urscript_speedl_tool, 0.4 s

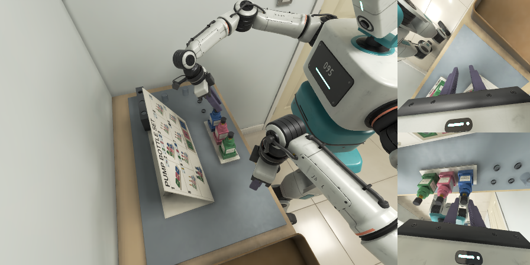R 76 589 574, 50 87 1, -4 0 100, 29. L 175 577 233, 0 100 0, -46 0 -89, 35. Base. Camera 754, -1 81 59, 100 1 0

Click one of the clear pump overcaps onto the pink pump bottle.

speedl(in_tool([-0.014, 0.001, -0.033, 0.00, 0.01, 0.01]), a=5) # right
rq_move(186) # right
speedl(in_tool([0.000, 0.000, 0.000, 0.00, 0.00, 0.00]), a=5) # left
rq_move(186) # left
set_base([0.000, 0.000, 0.000])
